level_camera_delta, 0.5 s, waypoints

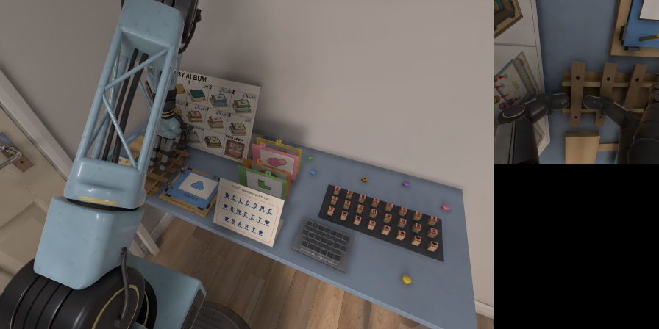R -324 723 769, -3 100 -6, -43 -6 -90, 23, tips 0 -25 158, 30 125 157, 0 21 160, -30 121 160. Base. Camera 1540, -3 73 68, 100 4 0

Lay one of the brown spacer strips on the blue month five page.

R500499500500500500491t500505500i500500500m500496500r500503496 B500500500
